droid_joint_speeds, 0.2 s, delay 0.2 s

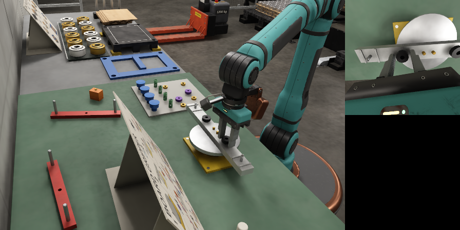R joints -25 -10 116 0 74 -163, 498 204 93, 0 0 -100, 15 -99 0, 38. Base. Camera 941 796 632, -34 -77 -54, -92 38 4

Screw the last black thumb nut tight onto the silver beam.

[0.00, 0.00, 0.00, 0.00, 0.00, 0.01, 0.80, 0.000, 0.000, 0.00]
